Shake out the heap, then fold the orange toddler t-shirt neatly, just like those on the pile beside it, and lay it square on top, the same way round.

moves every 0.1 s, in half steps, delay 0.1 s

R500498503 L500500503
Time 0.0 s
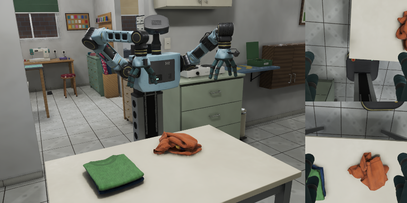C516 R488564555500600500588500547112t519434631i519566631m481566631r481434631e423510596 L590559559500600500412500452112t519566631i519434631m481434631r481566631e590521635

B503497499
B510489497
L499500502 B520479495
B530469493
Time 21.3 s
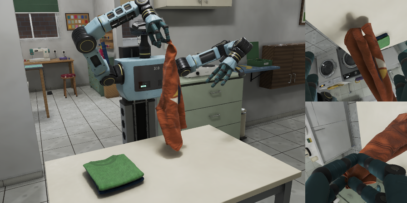C516 R513512515537573443480567572000t519497631i519507632m481495628r481480629e426509538 L575564542434570472515476404112t519566631i519434631m481434631r481566631e612536634

R495430494483492496500 L495508511524468522500
R496432495485492497500 L495508511524468522500
R495440497488492496500 L493506510522472518500
R495452497490494498500m500471474 L494504508517478514500
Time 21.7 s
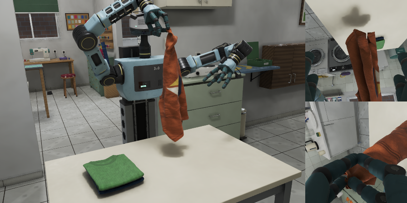C516 R513501513541567439478573565000t519497631i519507632m481495628r481480629e428507540 L574565544431566470534492406112t519566631i519434631m481434631r481566631e613539637

R496468499492496497500 L495502507510486510500
hold
hold
hold
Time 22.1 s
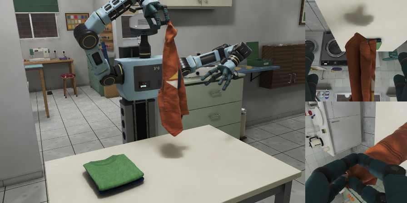C516 R513496513543565437478575562000t519497631i519507632m481495628r481480629e428506541 L574566544430564468542500409112t519566631i519434631m481434631r481566631e613540638

hold
hold
hold
R494500501
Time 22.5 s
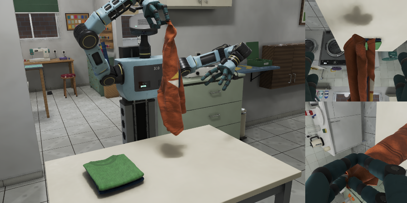C516 R513496513543564437478575562000t519497631i519507632m481495628r481480629e428506541 L574566544430564468542500409112t519566631i519434631m481434631r481566631e613540638

hold
hold
hold
hold
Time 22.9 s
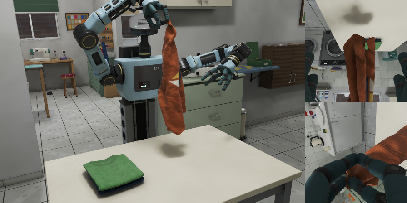C516 R512496513543564437478575562000t519497631i519507632m481495628r481480629e428506540 L574566544430564468542500409112t519566631i519434631m481434631r481566631e613540638

hold
hold
hold
hold
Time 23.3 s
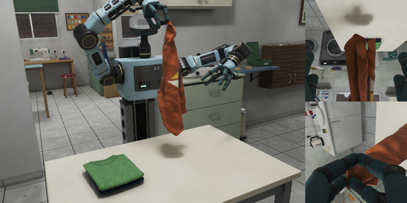C516 R512496513543564437478575562000t519497631i519507632m481495628r481480629e428506540 L574566544430564468542500409112t519566631i519434631m481434631r481566631e613540638

hold
hold
hold
hold
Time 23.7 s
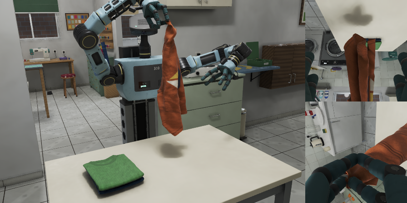C516 R512496513543564437478575562000t519497631i519507632m481495628r481480629e428506540 L574566544430564468542500409112t519566631i519434631m481434631r481566631e613540638

hold
hold
hold
hold
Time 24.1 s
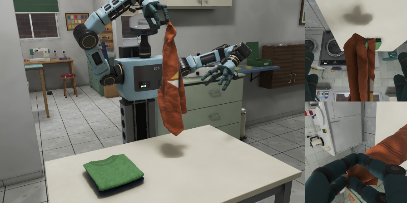C516 R512496513543564437478575562000t519497631i519507632m481495628r481480629e428506540 L574566544430564468542500409112t519566631i519434631m481434631r481566631e613540638

hold
hold
hold
hold
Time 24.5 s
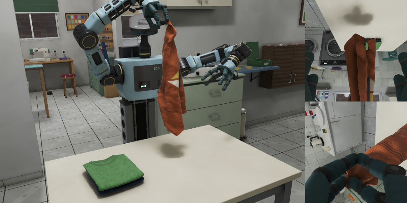C516 R512496513543564437478575562000t519497631i519507632m481495628r481480629e428506540 L574566544430564468542500409112t519566631i519434631m481434631r481566631e613540638

R497500500500502500500 L496496499495502494500t500488500i500512500m500512500r500488500
R500500497500504500500 L491494499491506489500
R500502493501508498500 L485488494484510481500t500489500i500511500m500511500r500489500
R501504491501510498500 L480484493478514475500t500489499i500510499m500510499r500490499
R502504490501512498500 L477482491473518472500t500489500i500511500m500511500r500489500
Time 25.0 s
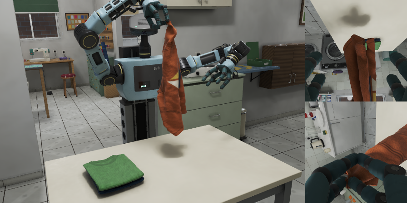C516 R513496512541565436480575563000t519497631i519507632m481495628r481480629e428506541 L573565543434567466537490408088t519552631i519447631m481447631r481553631e613539638

R502504490501512498500 L477480491471520468500t500489500i500511500m500511500r500489500
R504504491501512498500 L477480491471520468500t500495500i500511500m500511500r500489500
R504506491500512500500 L477480491471518468500t500495500i500504500m500504500r500496500
R504506491500512500500 L477480491470518469500t500496500i500504500m500504500r500496500
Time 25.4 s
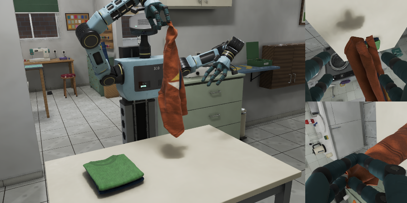C516 R514497510537565434485575565000t519497631i519507632m481495628r481480629e431505541 L570562542442572462524470408067t519542631i519459631m481459631r481541631e612537637

R502506490500512500500 L476482493470518469500t500496500i500505500m500505500r500495500e493480500
R504504488501512498500 L476482493470520469500t500487498i500521497m500521497r500479497e493480500
R504506488501512498500 L476482493473518469500t500495499i500508499m500508499r500492499
R505506489501512498500 L477482491473518469500t500502500i500497500m500497500r500503500
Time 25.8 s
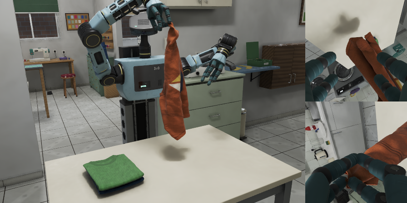C516 R515498508533565432489574566000t519497631i519507632m481495628r481480629e433505541 L566559540450575456508453412044t519532630i519471630m481471630r481529630e611534637

R504506491500512497500 L477480491473518469500r500509501
R504504491500514497500 L477480491470520469500
R502504490501514498500e514494508 L476480493470520469500i500497500m500497500
R502504490500512500500 L476482493470520469500
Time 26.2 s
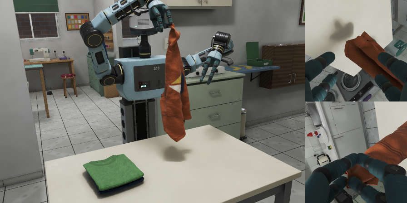C516 R516499506529565430495574567000t519497631i519507632m481495628r481480629e435504542 L563556538458575449490440421059t519538631i519462631m481462631r481537631e610532637

R502506490500512500500 L477482491471518468500
R505506489500512500500 L477482491471518468500
R505506489501512498500 L477482491471518468500
R505506489501512498500 L477482491472518471500
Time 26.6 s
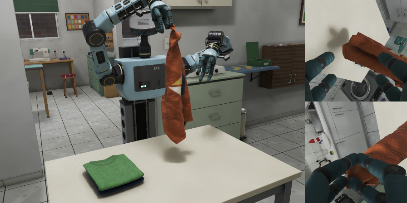C516 R516500503524566428499574568000t519497631i519507632m481495628r481480629e438503542 L560554536465573441471432433059t519538631i519462631m481462631r481537631e610531637

R505506489501512498500 L477482491472518471500
R504506488501512498500 L476482493472520471500
R502504490501512498500 L476482493470520469500
R502504490501514498500 L476482493470520469500e495488504
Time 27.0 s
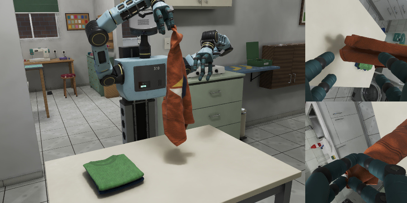C516 R518501501520566428504573568000t519497631i519507632m481495628r481480629e440503543 L557551535470568433453429448060t519538631i519462631m481462631r481537631e609530637

R504504491500514497500 L479482492471518468500
R504506491500512500500 L479484492471518468500
R505506489500512500500 L479482492471518468500
R504506488500512500500 L477484491472520471500
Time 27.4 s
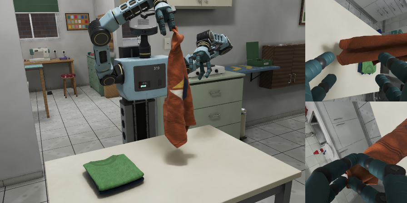C516 R518502499515567427509573568000t519497631i519507632m481495628r481480629e443503543 L554548533475562426436431465060t519538631i519462631m481462631r481537631e608528637

R505504489501512498500 L477482491472520471500
R504504488500512497500 L477484491470520469500
R504504491501512498500 L479484492470518469500
R502506490501514498500 L477484491470518469500
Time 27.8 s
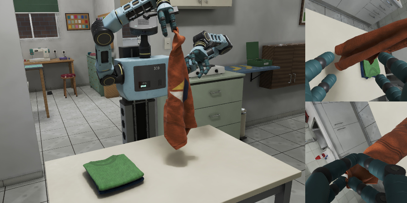C516 R519503497510567426514572568000t519497631i519507632m481495628r481480629e447503543 L551545531476554419423439482060t519538631i519462631m481462631r481537631e608527637

R502506490501514498500 L479482492471518468500
R504506488501512498500 L477484491471520468500
R504504488500512500500 L479482492473520469500e496494499
R505504489500512500500 L477484491472520471500e497494498
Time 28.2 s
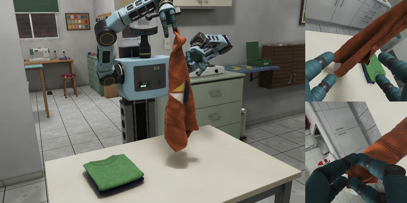C516 R520504495505568426519572567000t519497631i519507632m481495628r481480629e450503544 L548543530476545414412452500060t519538631i519462631m481462631r481537631e608527636

R505506489500512500500 L477484491472518471500
R504506491500512497500 L477482491470518469500
R502506490500512497500 L479482492471518468500
R502504490500512497500 L479484492471520468500
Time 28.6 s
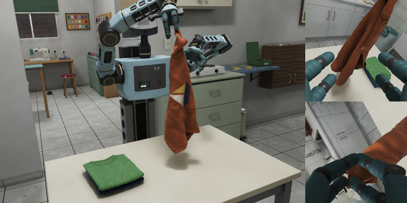C516 R521506493501568426524571566000t519497631i519507632m481495628r481480629e454504544 L544540528474535410406469515060t519538631i519462631m481462631r481537631e607526636

R504504488500512500500 L479484492470520469500
R505504489501514498500 L480484491470520469500
R505506489501514498500 L480484491472518471500
R504504491 L481484492475516473500
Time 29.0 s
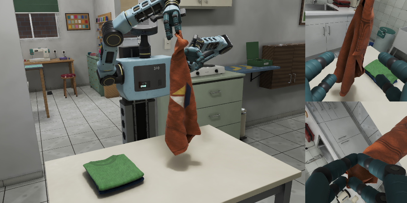C516 R522506491496568427529571564000t519497631i519507632m481495628r481480629e458504545 L541537526469525408405488529060t519538631i519462631m481462631r481537631e608527634

R500504493500508500500 L485488494480512479500e499498494
L488492496488508486500
hold
hold
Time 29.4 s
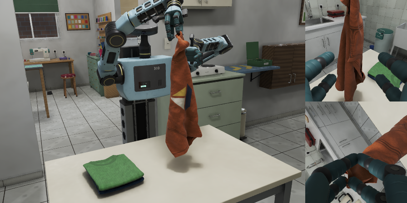C516 R523507490493568427531571563000t519497631i519507632m481495628r481480629e460505545 L539536525466521408406500534060t519538631i519462631m481462631r481537631e608526634

hold
hold
hold
hold
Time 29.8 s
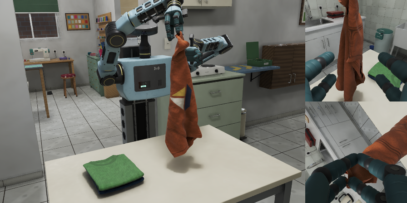C516 R523507490493568427531571563000t519497631i519507632m481495628r481480629e460505545 L539536525466521408406500535060t519538631i519462631m481462631r481537631e608526634

hold
hold
L497498493500504500500t500495500i500505500m500505500r500495500
L497498481499508502500
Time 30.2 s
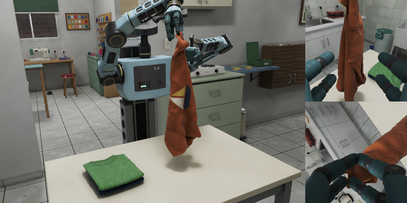C516 R523507490493568427531571563000t519497631i519507632m481495628r481480629e460505545 L539536525466520408406500535058t519537631i519463631m481463631r481537631e608526634

L495498462497514500500t500495500i500505500m500505500r500495500
L494500449497520500500t500497500i500505500m500505500r500495500
L492500441497522500500t500488498i500519496m500519496r500481496
L490500437497524500500t500494500i500509499m500509499r500491499
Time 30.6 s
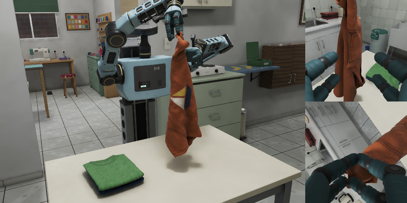C516 R523507490493568427531571563000t519497631i519507632m481495628r481480629e460505545 L539536518457520412410500543043t519530631i519471631m481471631r481529631e606525629

L491498435497524500500t500501500i500498500m500498500r500503500
L491496435496524502500e428410457
R496498502 L497494434496522502500e425420450
L497494437496522502500e443454441
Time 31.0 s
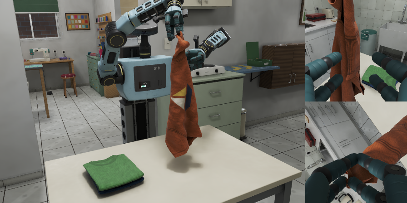C516 R523507490493568427531571563000t519497631i519507632m481495628r481480629e460505545 L537536507446518418417500555044t519530631i519471631m481471631r481530631e597512622

L498498447497520500500e460478443
L497500459498516499500e475496451
L497500476e488502468
hold
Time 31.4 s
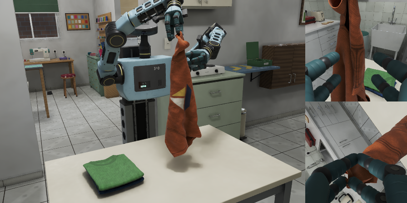C516 R523507490493568427531571563000t519497631i519507632m481495628r481480629e461505545 L537536500438517423422500563045t519531631i519470631m481470631r481531631e591510614

L496498499
hold
hold
hold
hold
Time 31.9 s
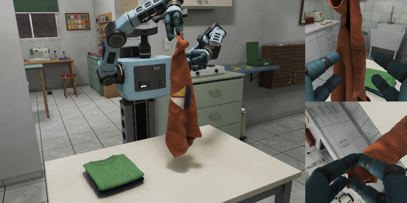C516 R523507490493568427531571563000t519497631i519507632m481495628r481480629e460505545 L537536499438517424423501563045t519531631i519469631m481469631r481531631e591510613

hold
hold
L496500499t500497500i500503500m500503500r500497500
L492500497t500496500i500504500m500504500r500495500
L487502494t500496500m500504500e505510486
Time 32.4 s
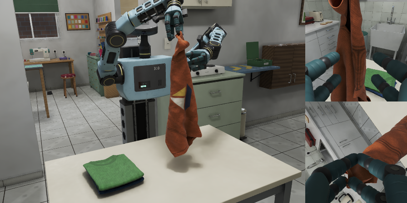C516 R523507490493568427531571563000t519497631i519507632m481495628r481480629e460505545 L536536499438517424423501563041t519529631i519471631m481471631r481529631e591510613

L485502490t500496500i500504500m500504500r500495500e505514482
L484502489t500496500i500504500m500504500r500495500e505514479
L484502489t500496500i500504500m500504500
L482502487t500498500r500497500
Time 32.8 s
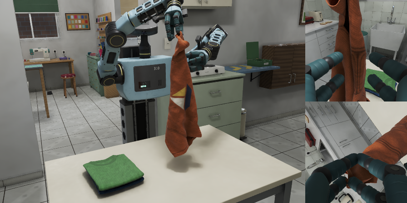C516 R523507490493568427531571563000t519497631i519507632m481495628r481480629e460505545 L534536497438517424423501563032t519524631i519476631m481476631r481524631e592512611

L482502487t500489497i500517495m500517495r500483495
L482502487t500496499i500507498m500507498r500493498
L482502487t500488496i500518493m500518493r500481493
L482502487t500505502i500493503m500493503r500508503
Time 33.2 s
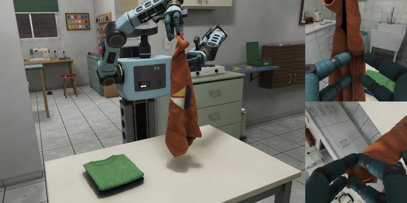C516 R523507490493568427531571563000t519497631i519507632m481495628r481480629e460505545 L532537495438517424422500563013t519516629i519487628m481487628r481513628e591512608

L484502489
L485502490
L487502494
Lr500502500
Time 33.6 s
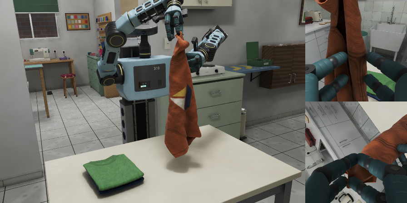C516 R523507490493568427531571563000t519497631i519507632m481495628r481480629e460505545 L530538493438517424423501563026t519522631i519479631m481479631r481521631e590513605

hold
hold
hold
hold
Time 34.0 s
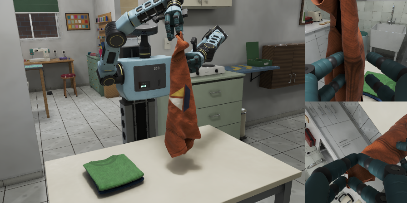C516 R523507490493568427531571563000t519497631i519507632m481495628r481480629e460505545 L529538493438517424423501563027t519522631i519478631m481479631r481522631e590513605

hold
hold
hold
Lt500495500i500505500m500505500r500495500
